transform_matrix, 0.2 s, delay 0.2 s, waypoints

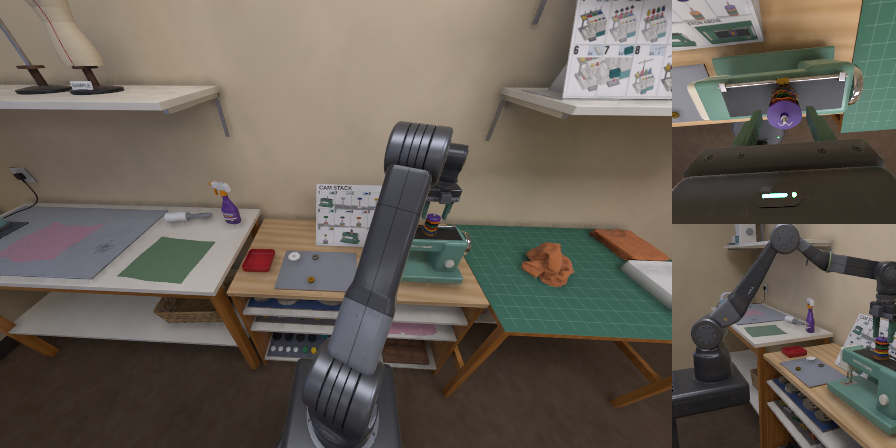R 613 -313 291, 0 0 -100, 1 -100 0, 63. Base. Camera -81 4 777, 79 5 -62, 7 -100 0
matrix: 1.000 0.010 -0.003 0.613 0.010 -1.000 0.000 -0.313 -0.003 0.000 -1.000 0.291; gripper: 0.063
base: 0.000 0.000 0.000

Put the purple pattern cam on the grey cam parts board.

matrix: 1.000 0.023 -0.007 0.614 0.023 -1.000 -0.003 -0.313 -0.008 0.003 -1.000 0.290; gripper: 0.023
